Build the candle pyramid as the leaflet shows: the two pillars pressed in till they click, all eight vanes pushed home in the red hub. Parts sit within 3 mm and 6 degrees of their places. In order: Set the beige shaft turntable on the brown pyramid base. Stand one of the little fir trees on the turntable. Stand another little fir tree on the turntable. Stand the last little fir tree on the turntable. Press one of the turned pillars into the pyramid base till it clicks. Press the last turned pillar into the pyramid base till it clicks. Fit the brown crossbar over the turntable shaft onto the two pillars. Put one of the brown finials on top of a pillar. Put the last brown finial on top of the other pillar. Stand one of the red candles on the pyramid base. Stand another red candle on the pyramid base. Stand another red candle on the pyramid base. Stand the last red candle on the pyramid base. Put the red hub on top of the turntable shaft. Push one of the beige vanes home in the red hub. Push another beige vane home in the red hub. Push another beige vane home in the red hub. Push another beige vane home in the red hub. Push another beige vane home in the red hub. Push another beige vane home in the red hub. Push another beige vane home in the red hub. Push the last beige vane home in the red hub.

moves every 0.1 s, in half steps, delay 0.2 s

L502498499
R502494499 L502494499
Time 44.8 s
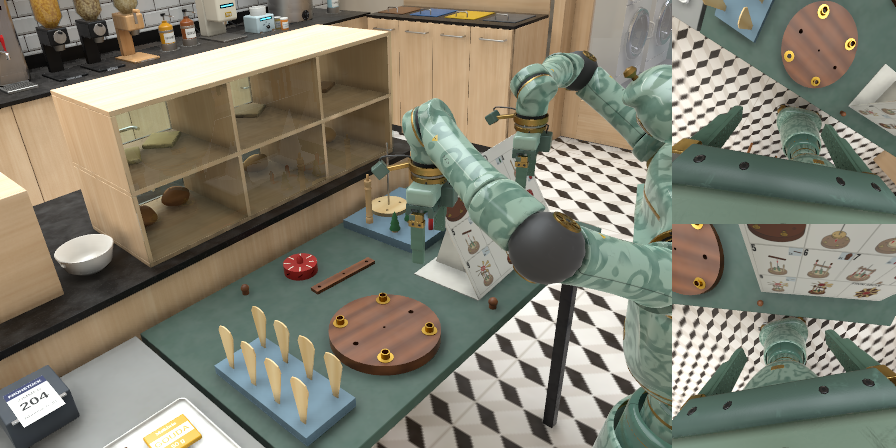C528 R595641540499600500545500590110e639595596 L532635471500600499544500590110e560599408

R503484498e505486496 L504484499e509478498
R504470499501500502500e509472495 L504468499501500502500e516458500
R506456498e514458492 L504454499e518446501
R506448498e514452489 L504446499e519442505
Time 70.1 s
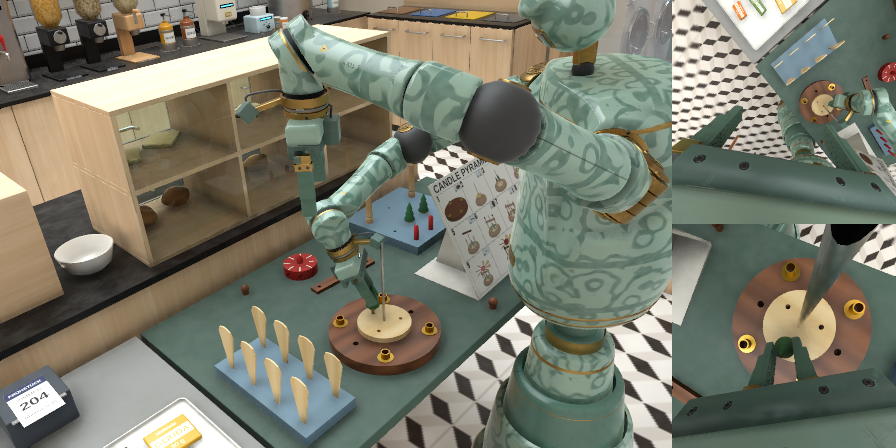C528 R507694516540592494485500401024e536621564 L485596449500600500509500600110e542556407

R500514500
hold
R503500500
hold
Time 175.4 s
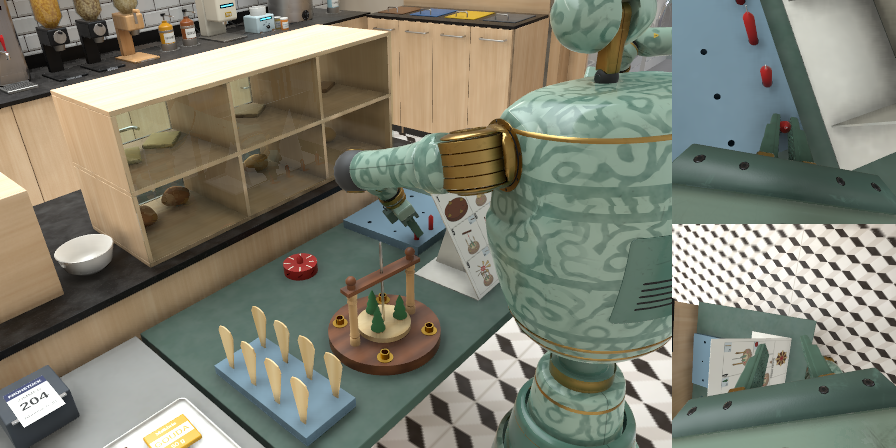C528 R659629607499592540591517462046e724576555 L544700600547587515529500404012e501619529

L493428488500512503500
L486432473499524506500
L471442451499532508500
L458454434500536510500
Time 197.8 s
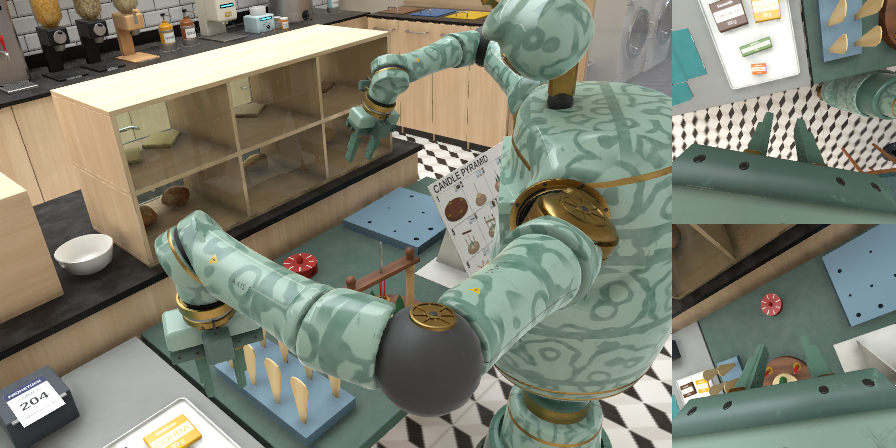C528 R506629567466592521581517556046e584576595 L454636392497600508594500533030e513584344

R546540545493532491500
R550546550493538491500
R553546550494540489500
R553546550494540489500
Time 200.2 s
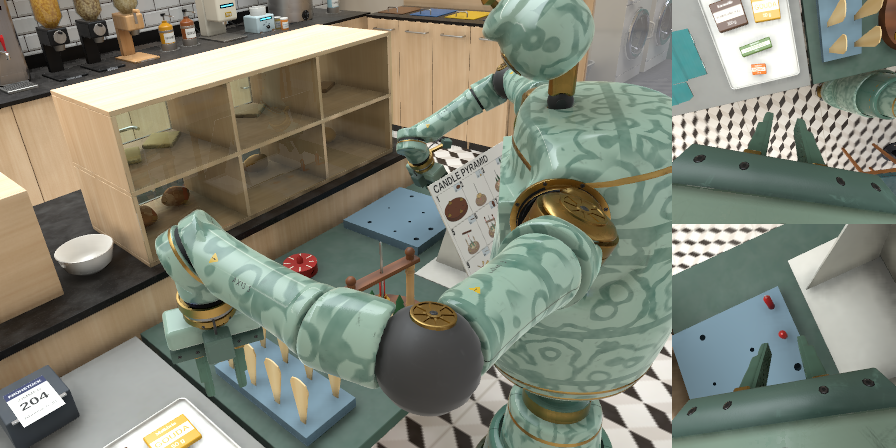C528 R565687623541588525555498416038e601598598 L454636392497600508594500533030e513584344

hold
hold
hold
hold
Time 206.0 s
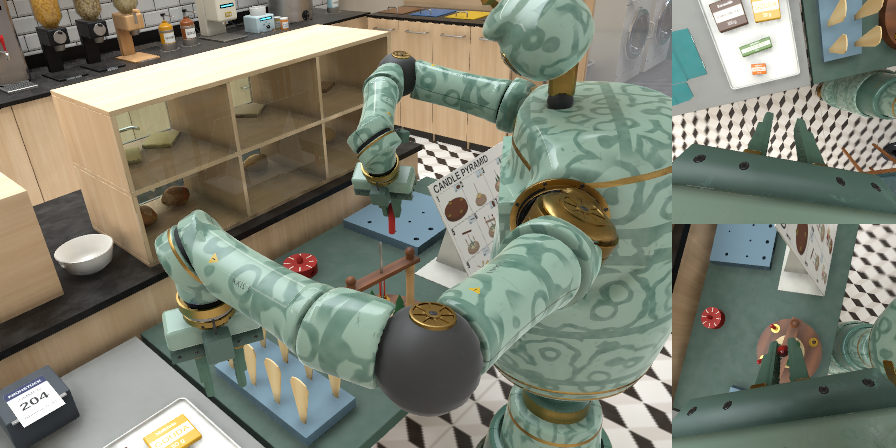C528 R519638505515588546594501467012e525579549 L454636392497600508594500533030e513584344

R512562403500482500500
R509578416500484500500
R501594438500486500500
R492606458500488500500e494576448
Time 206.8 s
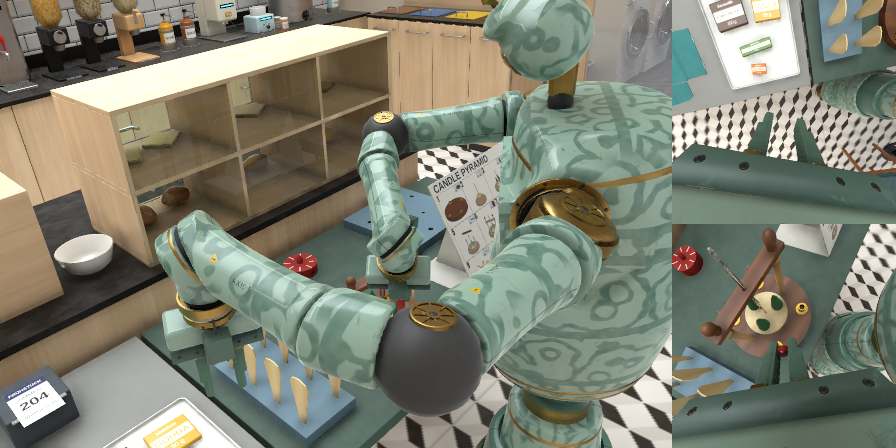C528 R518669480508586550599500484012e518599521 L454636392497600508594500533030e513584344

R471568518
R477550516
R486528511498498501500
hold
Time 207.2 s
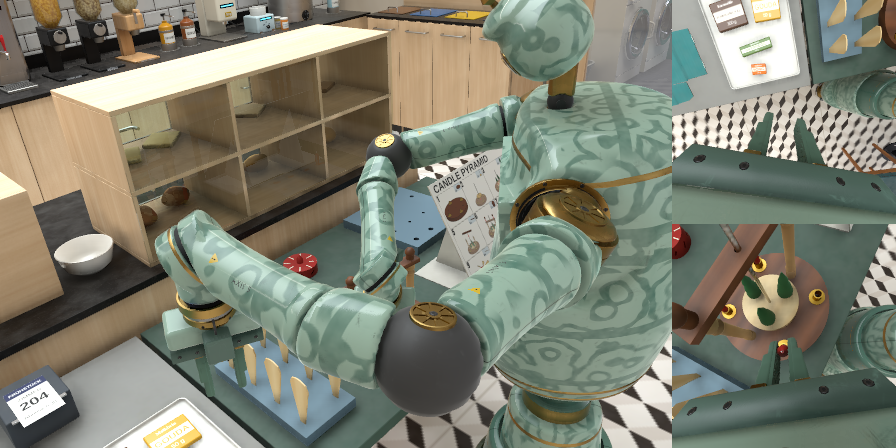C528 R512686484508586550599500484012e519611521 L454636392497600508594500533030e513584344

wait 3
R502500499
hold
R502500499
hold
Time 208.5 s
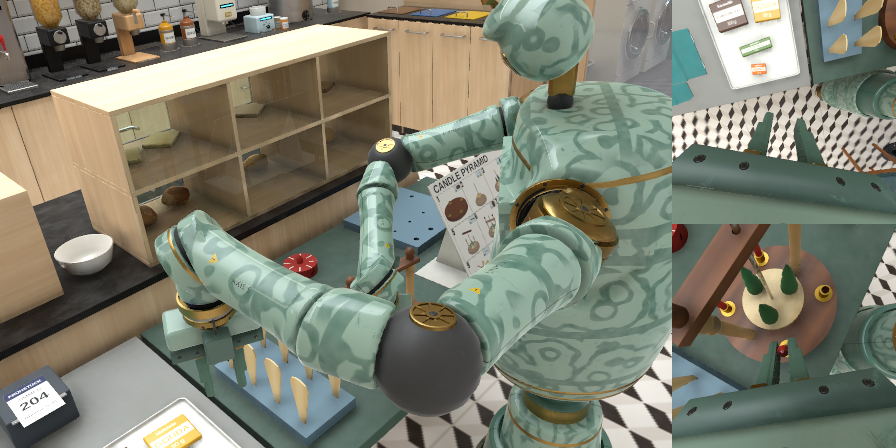C528 R511689485507586550599500485012e520613521 L454636392497600508594500533030e513584344

R501518502
R501520502
R502520499
R502512499
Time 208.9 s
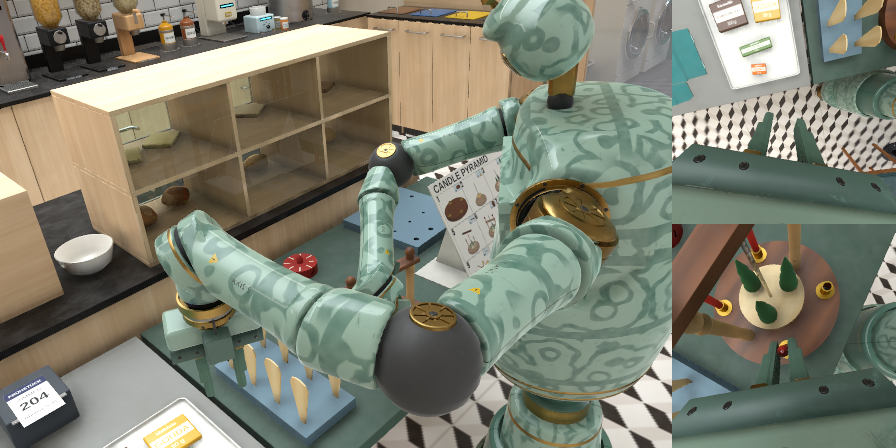C528 R511693485508586550599500484012e521616520 L454636392497600508594500533030e513584344

hold
hold
R502500499499500498518
hold
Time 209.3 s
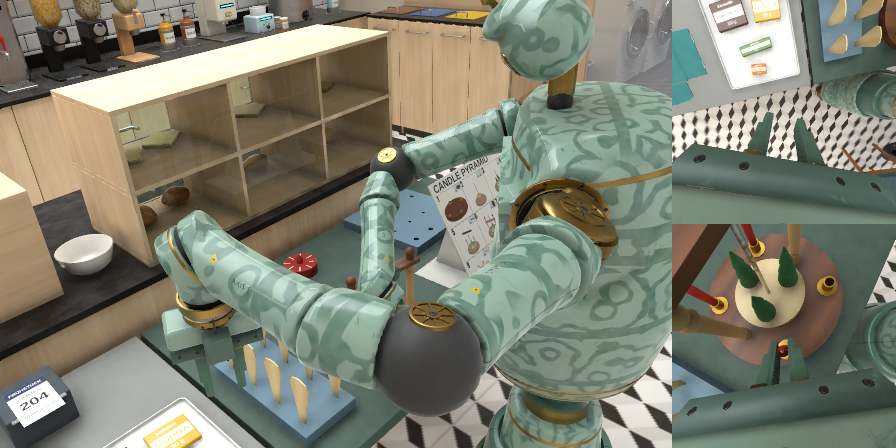C528 R511696485507586550599500485012e521617520 L454636392497600508594500533030e513584344

hold
hold
hold
hold
R502484496500500500508
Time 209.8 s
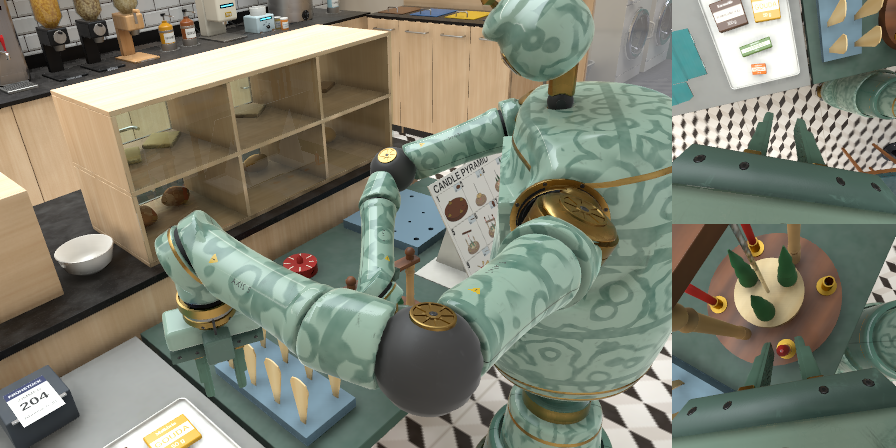C528 R511696485508587549599500485030e521617520 L454636392497600508594500533030e513584344

R500468490
R500450484
R499436483e492464496
R498418481e491452495
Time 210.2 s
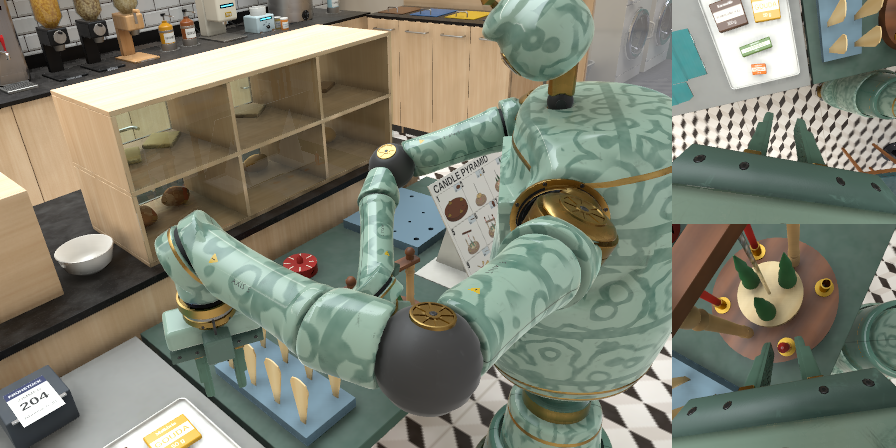C528 R511692483508587549599500484030e520615520 L454636392497600508594500533030e513584344

R496404483e491440495
R495394491
R494388502
R492388522
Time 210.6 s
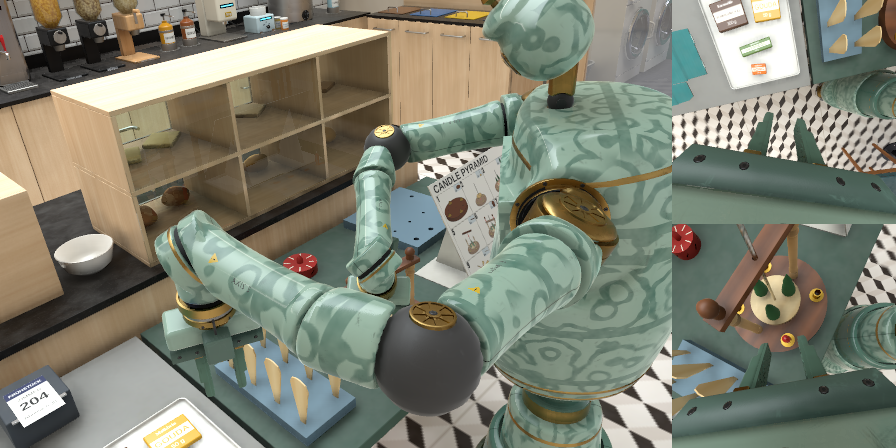C528 R510671479508587549599500485038e518602519 L454636392497600508594500533030e513584344

R491392540502502499500
R494408566500508500500
R499426585497516500500e518454593
R503446603496522501500
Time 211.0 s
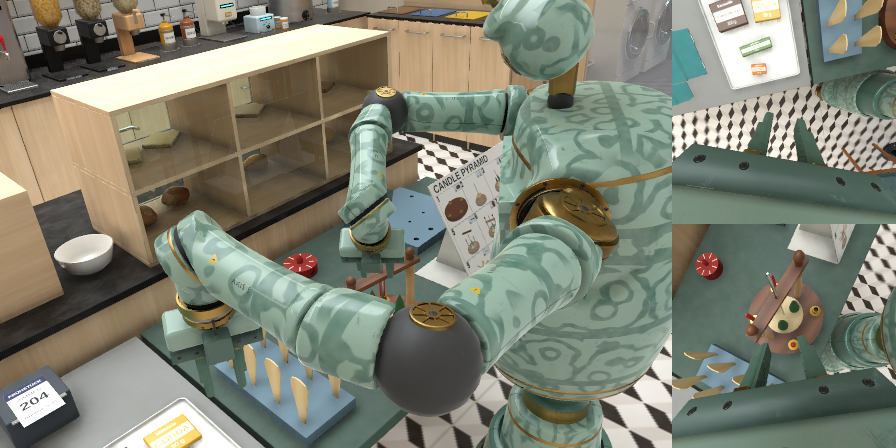C528 R508651485508587549599500484038e518588524 L454636392497600508594500533030e513584344

R507466612495526504500
R513482615497528502500
R518494616496528501500
R523504615496528501500
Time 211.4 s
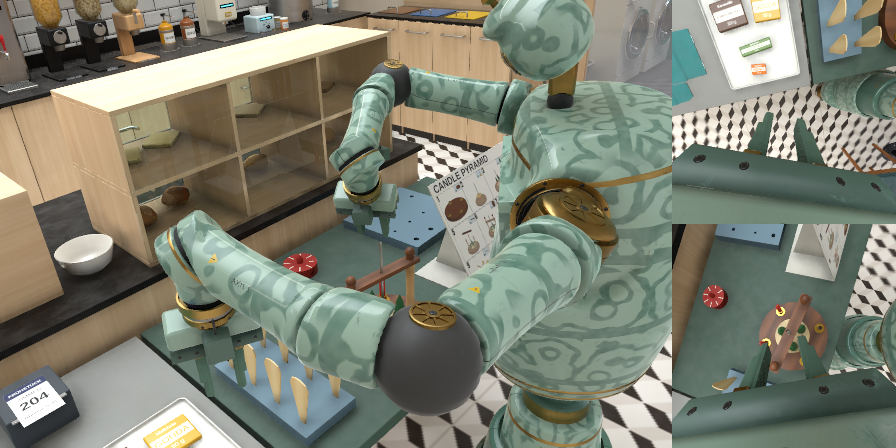C528 R509641506513589543595501469038e523580545 L454636392497600508594500533030e513584344

R528512616497528502500e568518604
R531518613498528501500
R534522613499528498500
R536524609500528500500
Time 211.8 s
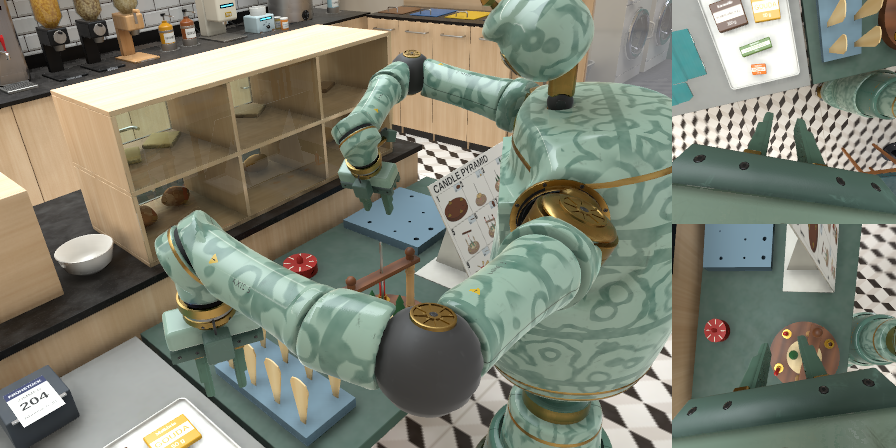C528 R515642529520591537587501451038e536581568 L454636392497600508594500533030e513585344

R541530608498528501500
R544532606497528500500
R548534605499528498500
R550536604502528499500
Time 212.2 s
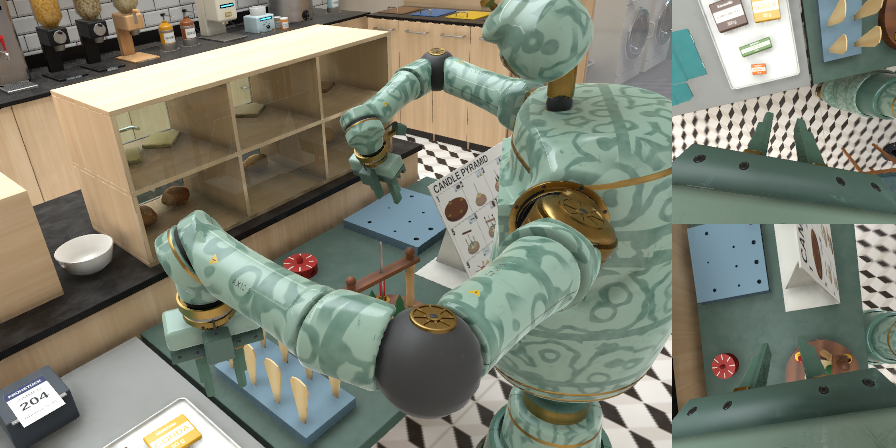C528 R522648551526592530576500435038e553585584 L454636392497600508594500533030e513585344

R551538600502526499500
R555540597500526497500
R556540596500528497500
R559542596500528497500
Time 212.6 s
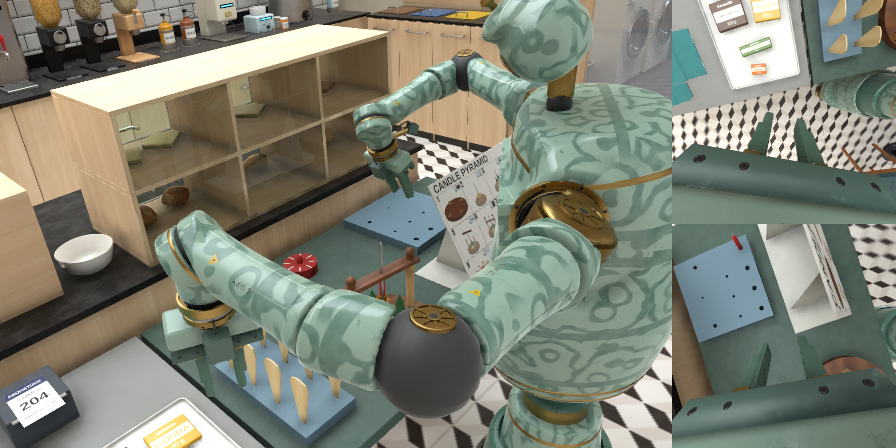C528 R534656574533592523560498420038e577590595 L454636392497600508594500533030e513585344

R561542592502528499500
R564542590502526496500
R566542588502526496500
R567544587503526495500
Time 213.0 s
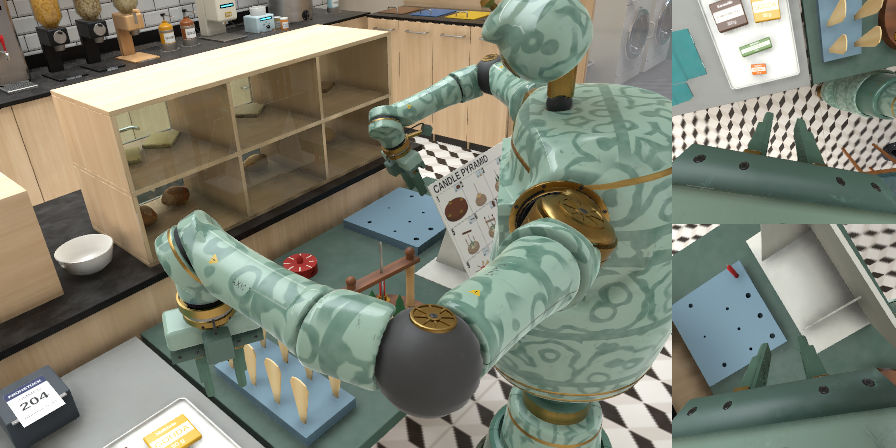C528 R545664591538591516544497410038e589594598 L454636392497600508594500533030e513585344

R569546586503528495500
R567546584503526495500
R569546586503526495500
R566546583505526496500
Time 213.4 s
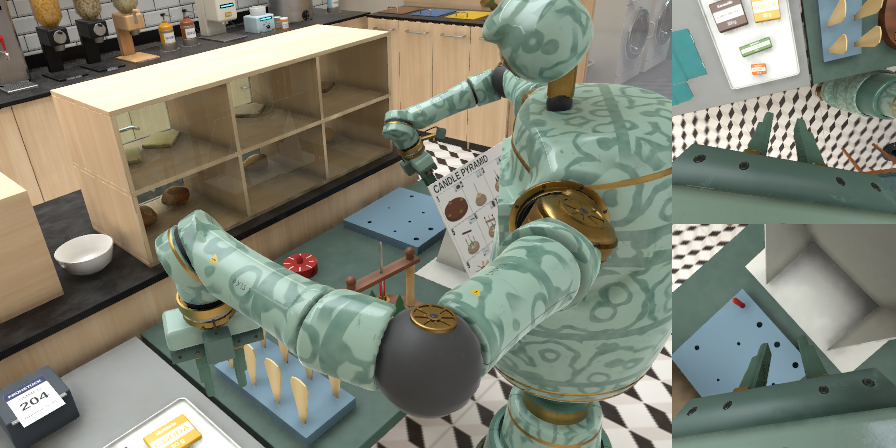C528 R559673609544589509526497403038e600597598 L454636392497600508594500533030e513585344

R566546583506526495500
R559546583503520495500
R547542578502514496500
R530534563503508498500
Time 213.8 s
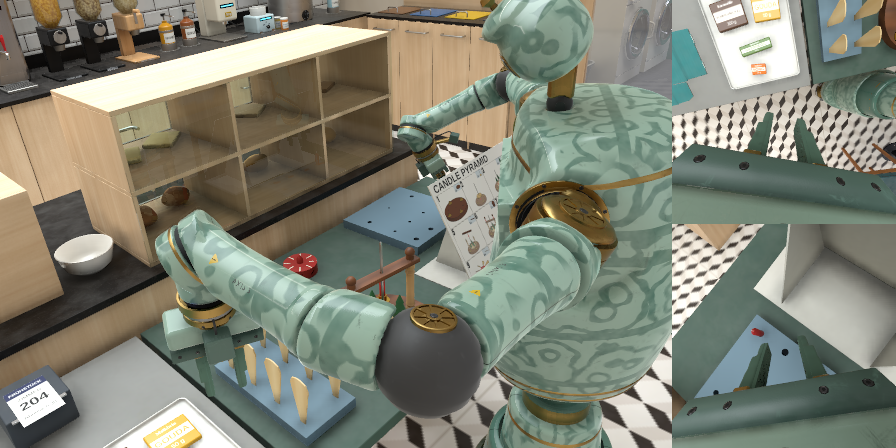C528 R574684628549587501506498400038e601600597 L454636392497600508594500533030e513585344

R516524546
R504512525
hold
hold
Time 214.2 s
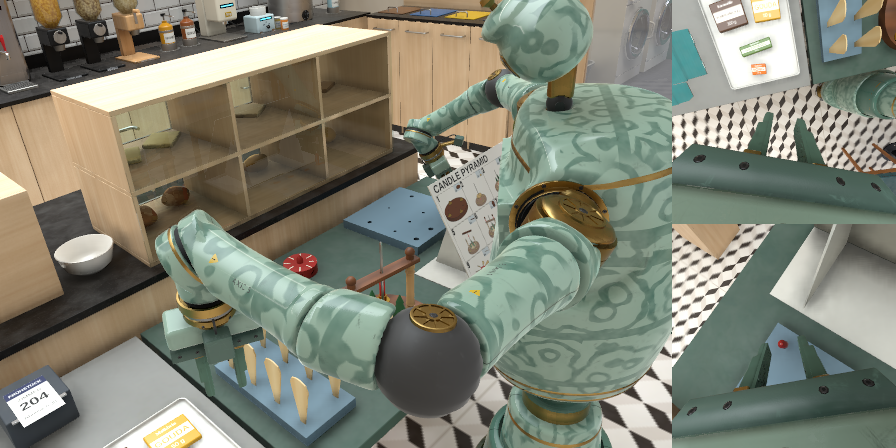C528 R579689638550586500502499400038e596603598 L454636392497600508594500533030e513585344

hold
R503512500e493500498
R505528503501500502500e488506497
R510540503e485514497
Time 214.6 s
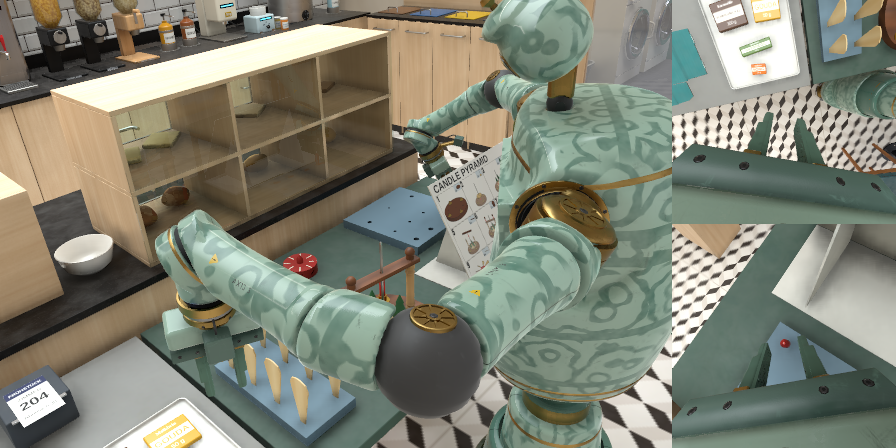C528 R578690638550587501502500400038e596603597 L454636392497600508594500533030e513585344

R511544501e485520497
R510540500
R510534500
R506520501
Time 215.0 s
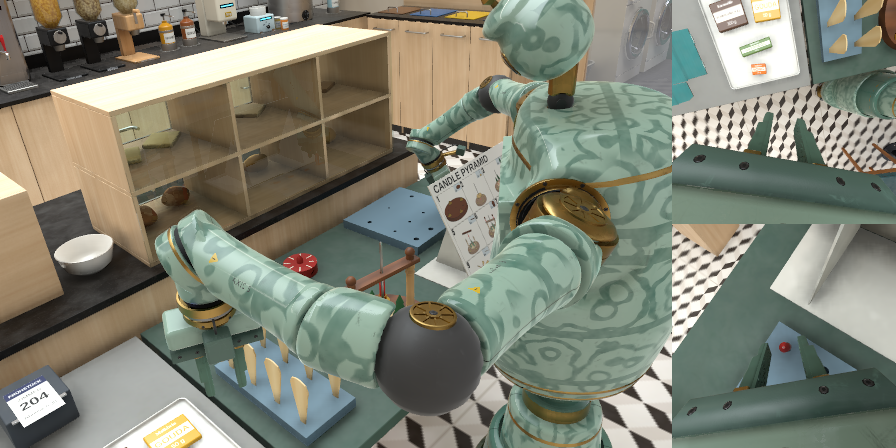C528 R581699639550587501502500400038e592607597 L454636392497600508594500533030e513584344

hold
hold
hold
R502498499
R502498499500500500462
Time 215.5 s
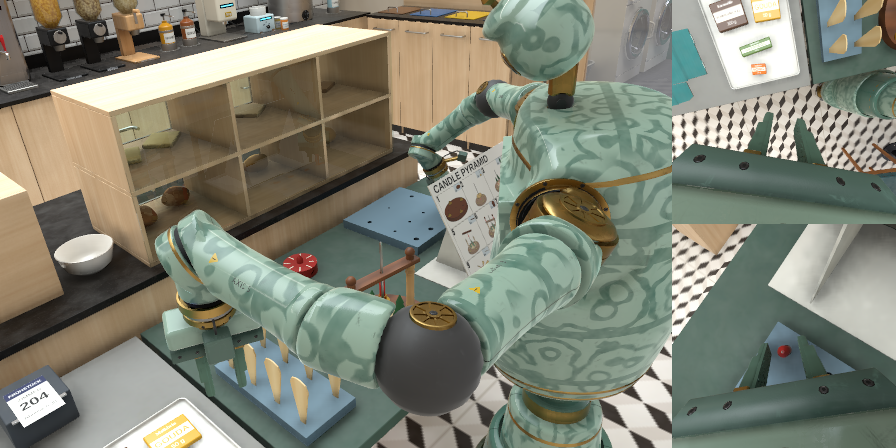C528 R581701639549587501502500400038e591609596 L454636392497600508594500533030e513584344

hold
hold
hold
hold
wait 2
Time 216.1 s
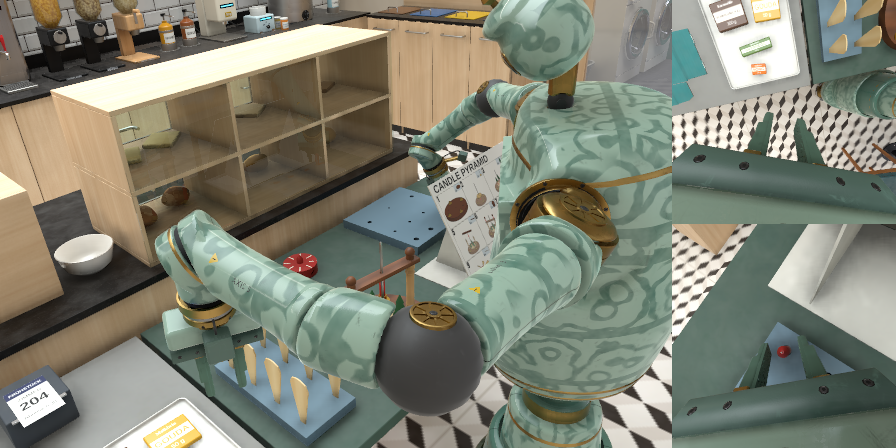C528 R581701639550587501502500400038e591608596 L454636392497600508594500533030e513584344

hold
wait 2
R500482500
R502462499
R503442500
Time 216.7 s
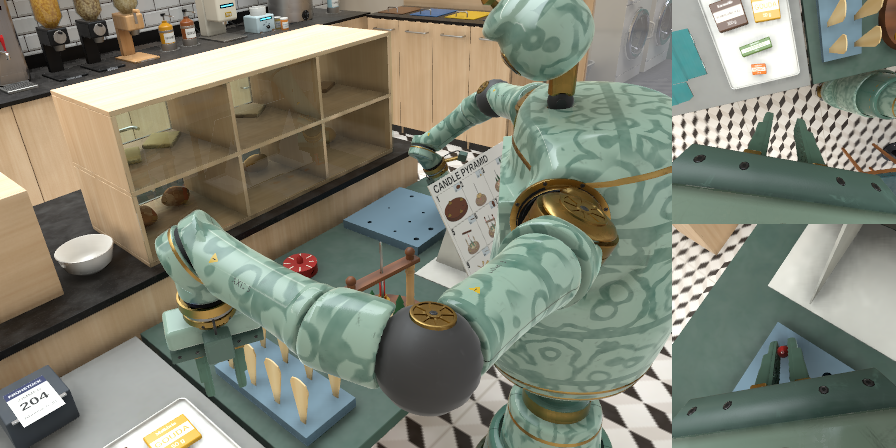C528 R581701639550587501502500400012e592608597 L454636392497600508594500533030e513584344

R500430497
R487424487
R474420474
R458422457499500498500
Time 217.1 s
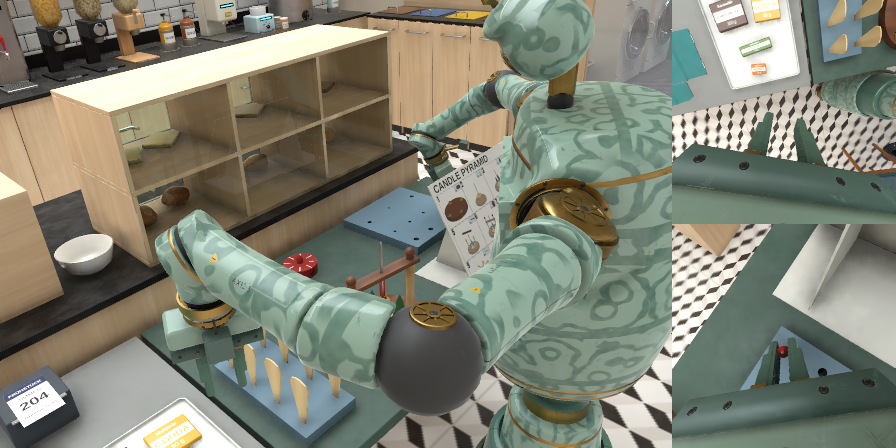C528 R581689638549587502502500400012e600601597 L454636392497600508594500533030e513584344

R445426441
R438430432497496500500
R437436428498492501500
R438442422497484502500
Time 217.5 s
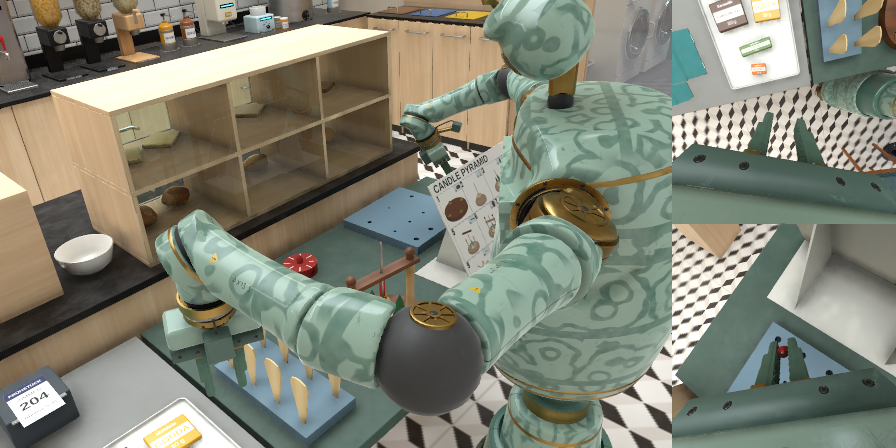C528 R571673629549587502503500400012e603597597 L454636392497600508594500533030e513584344

R438446419495478504500
R440448415494474505500
R441450414497472505500
R444452411497472505500
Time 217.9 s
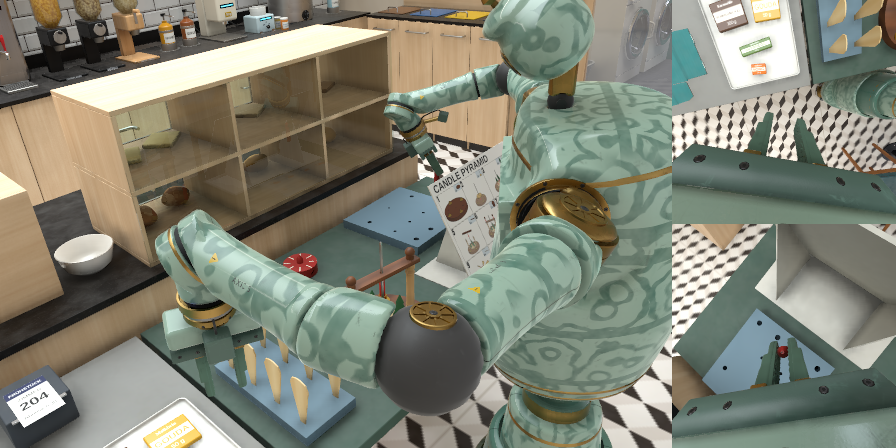C528 R560663615546588506513499401012e602596598 L454636392497600508594500533030e513584344

R446454407495472504500
R449456405495472504500
R454460404498472504500e448472498
R456462400498470504500e438472493
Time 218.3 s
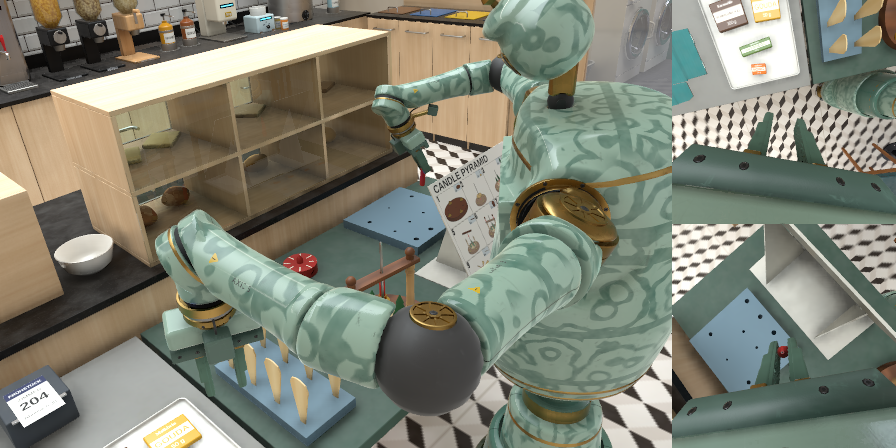C528 R548653597541590513533499406012e596593598 L454636392497600508594500533030e513584344

R459462397498470501500
R464466393498472501500
R468470393498472501500
R472476392498472501500
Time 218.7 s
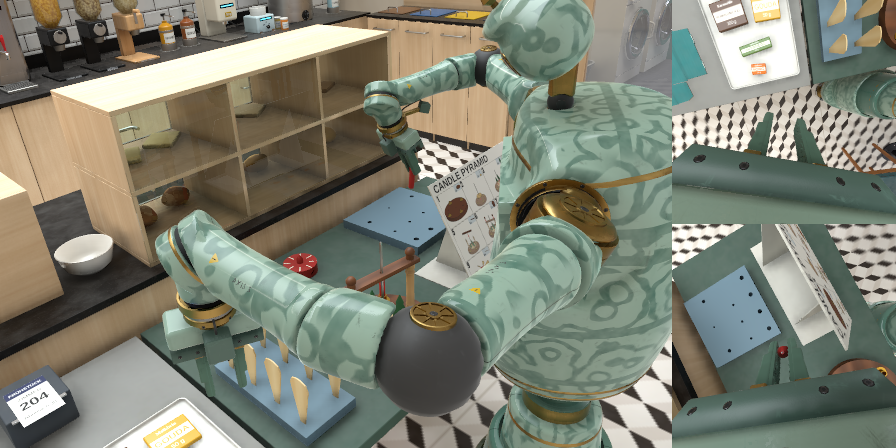C528 R539645577535591521552499415012e584588596 L454636392497600508594500533030e513585344

R475480389498470501500
R478486387500470500500
R484492384500472500500
R489502383500472500500
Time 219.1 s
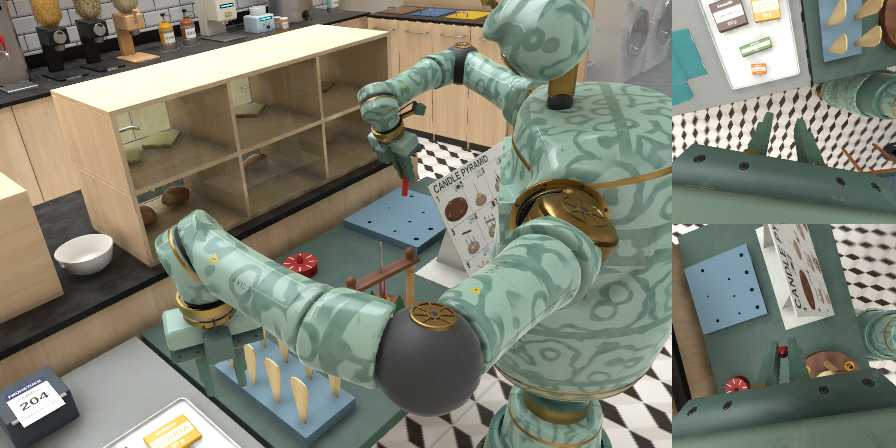C528 R532639553528592529570501429012e561584589 L454636392497600508594500533030e513585344

R496512386502470499500
R503526388502470499500
R508538391500472497500
R512556403502472496500
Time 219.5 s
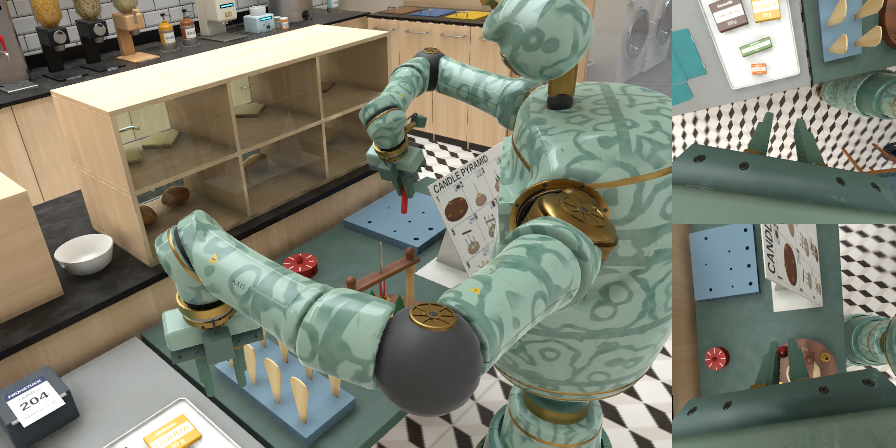C528 R529639532522591535582502443012e545584578 L454636392497600507594500533030e513585344

R517572412503472498500
R519586428503472498500
R522596444503472498500
R523604461503472495500
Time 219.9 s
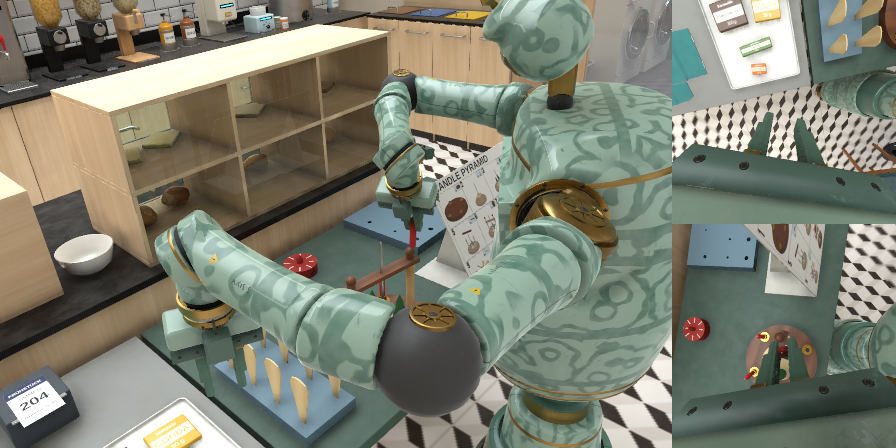C528 R531650513516589542592502460012e529591560 L454636392497600508594500533030e513585344

R520608474503472495500
R516602485503478498500e491550456
R515590493500486500500
R512572498
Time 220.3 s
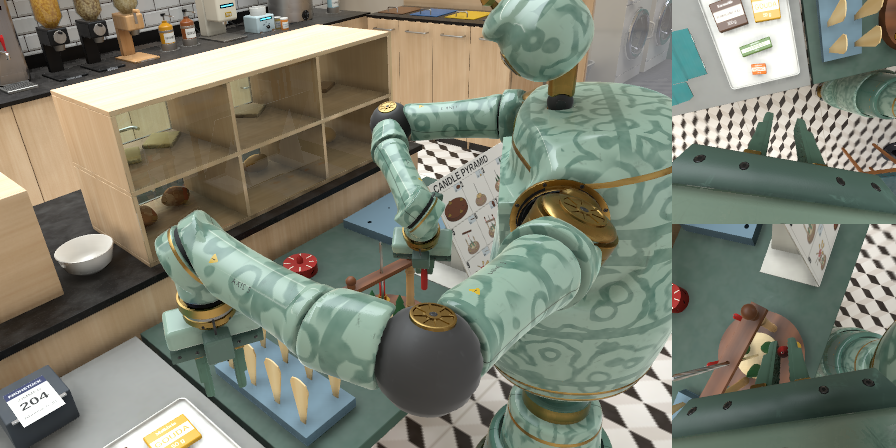C528 R535671504510587549598500479012e523604546 L454636392497600508594500533030e513585344

R508554501500498500500
R504530502
hold
hold
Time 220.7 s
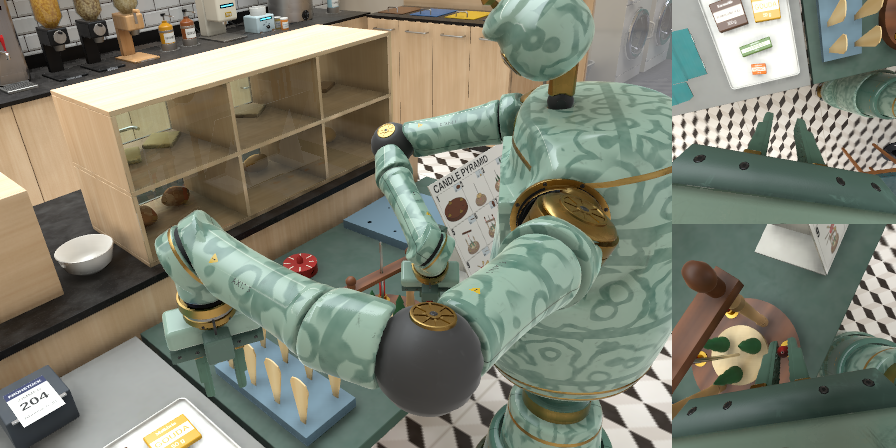C528 R537687504507586550599500485012e523613541 L454636392497600508594500533030e513584344

hold
hold
R500506500
R498512501
R501514502
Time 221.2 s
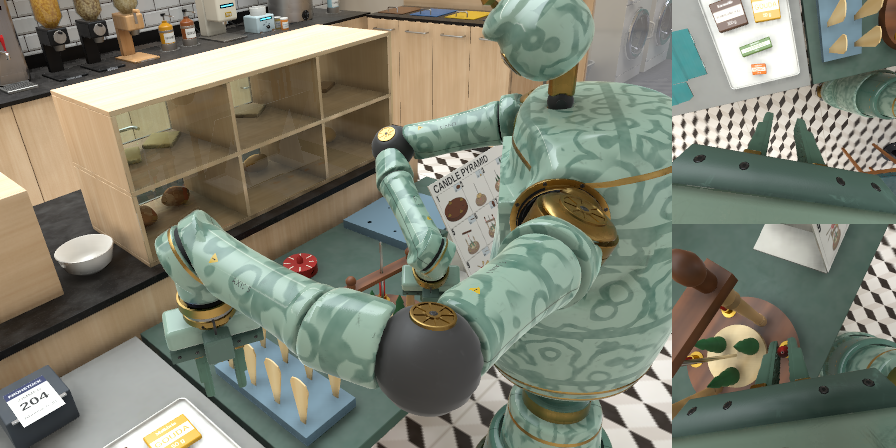C528 R537688504507586550599500486012e523614541 L454636392497600508594500533030e513584344

R501514502498500501500
R500516500
R500520500
R502520499
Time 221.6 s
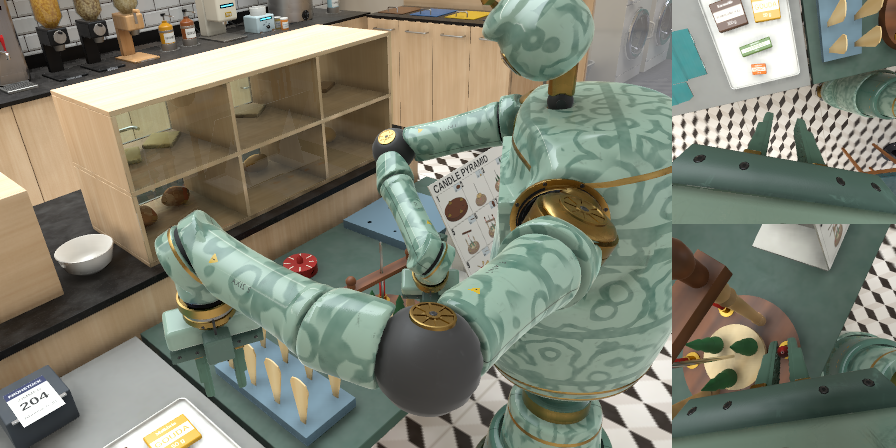C528 R537691504507586550599500486012e524616541 L454636392497600508594500533030e513584344

R502518499
R502512499
hold
hold
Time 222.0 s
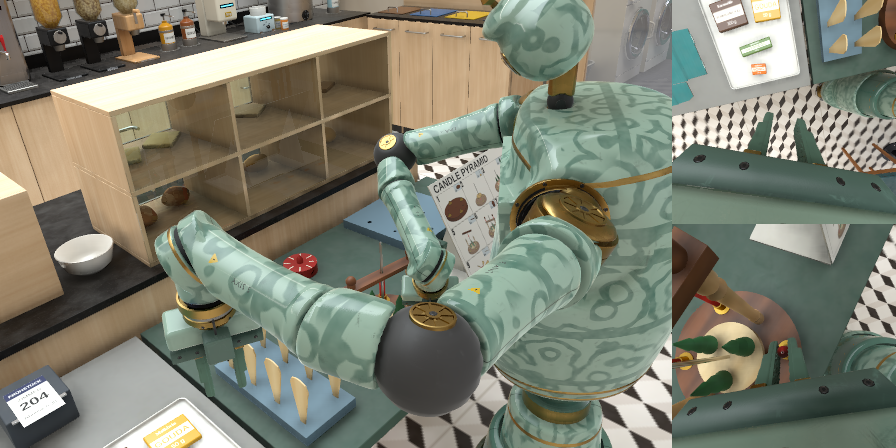C528 R537695504507586550599500486012e524618541 L454636392497600508594500533030e513584344

hold
R503498500500500500518
hold
hold
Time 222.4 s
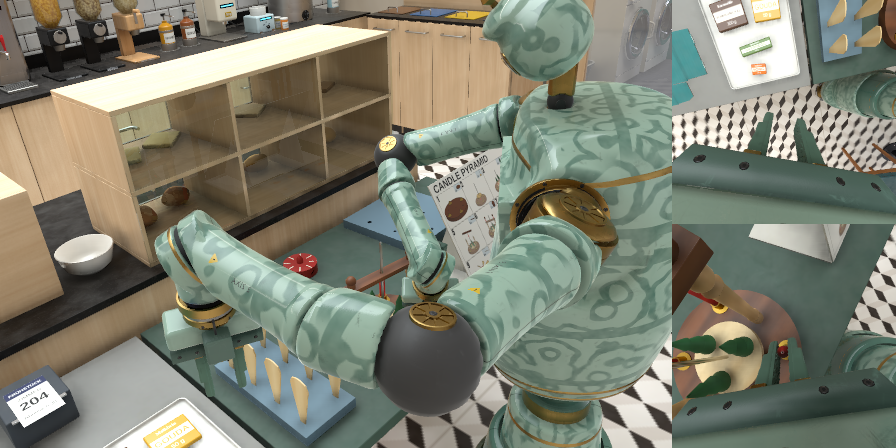C528 R537696504507586550599501486013e524618541 L454636392497600508594500533030e513584344

R500500500
hold
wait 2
R502484496500500500514
R501466492
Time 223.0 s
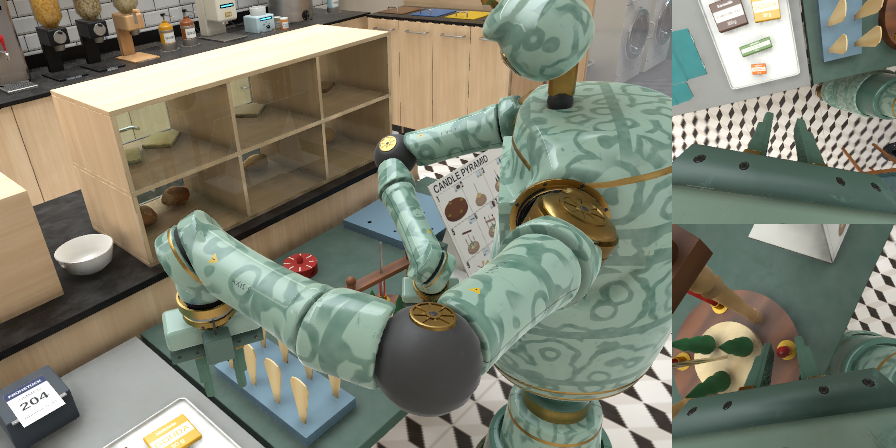C528 R537696504507586550599500486030e524618541 L454636392497600508594500533030e513584344

R499448486
R499436483
R499422483e488456494
R497408487e490448497
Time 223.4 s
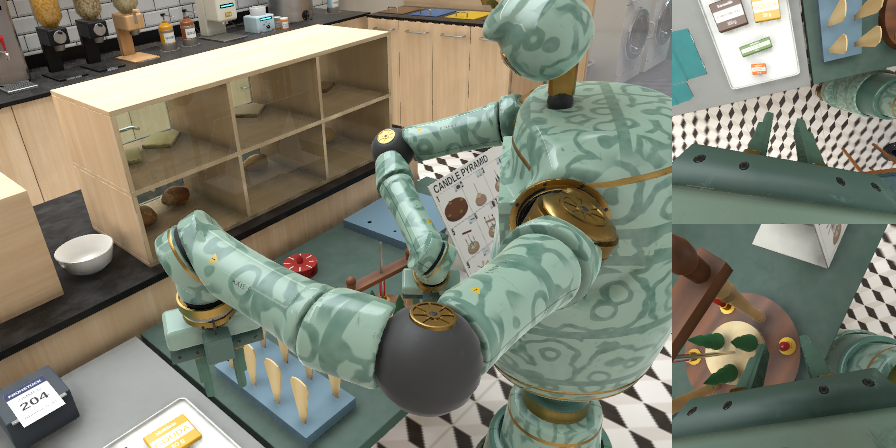C528 R537688502507587550599501486044e523614540 L454636392497600508594500533030e513584344

R495398497
R492396512
R485406535499496498500
R475418558498490497500
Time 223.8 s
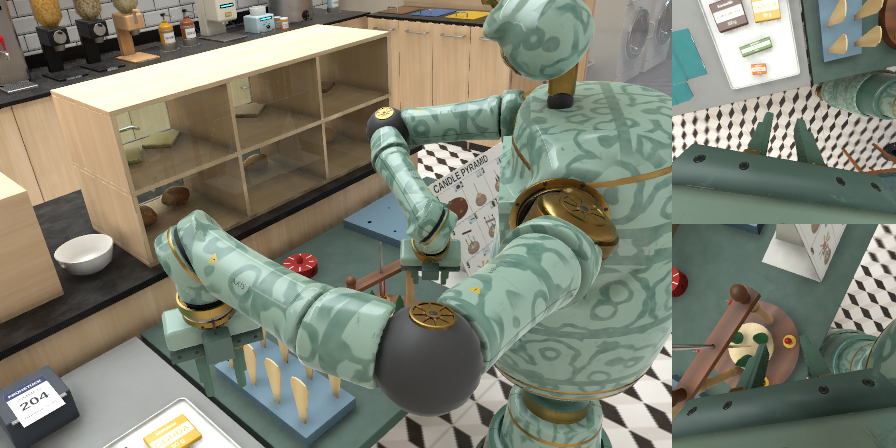C528 R536668500506587549599501486044e521603540 L454636392497600508594500533030e513584344

R466444579495480497500
R457462591493470498500
R449482597492466496500e566460598
R447496596493464498500
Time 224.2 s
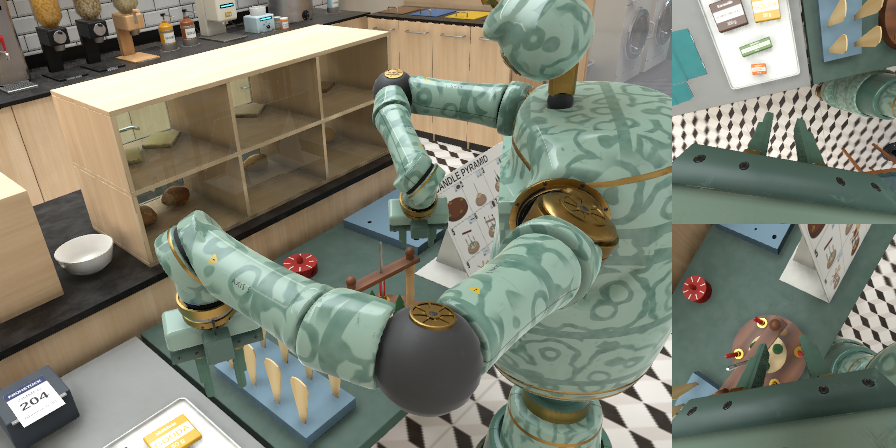C528 R529653515501589546600499500044e529584558 L454636392497600508594500533030e513584344

R442508595493464498500
R438514593494464499500
R434520591496464498500
R433526586497462500500
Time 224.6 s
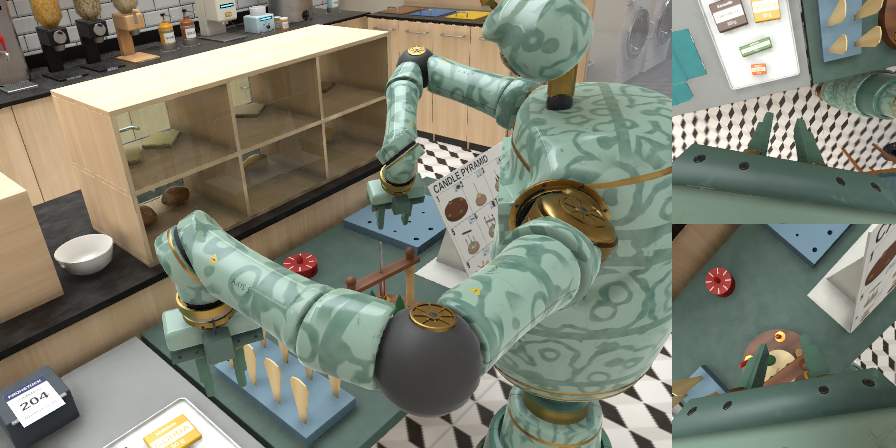C528 R519653532493591540598497522044e540580572 L454636392497600508594500533030e513585344

R431532583496462501500
R428536580496462501500
R426538577498464501500
R425540573500464503500
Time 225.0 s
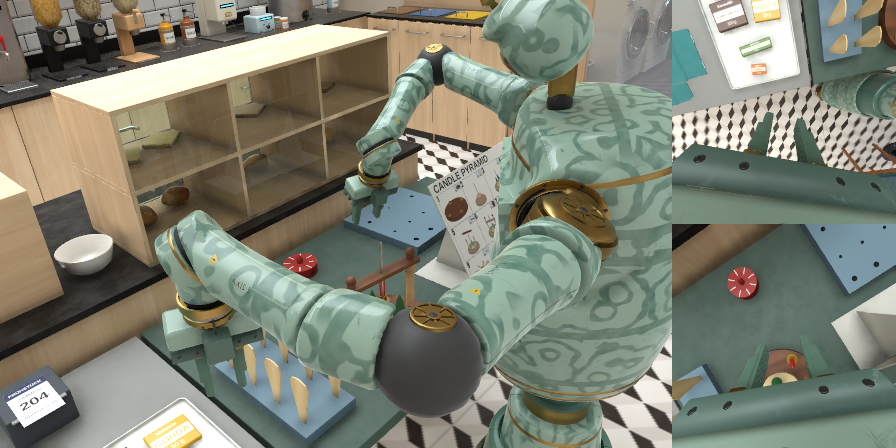C528 R505659549484593534588498547044e553582583 L454636392497600508594500533030e513585344

R423546570500462503500
R423550567501462504500
R422554562501462504500
R420556556501462504500
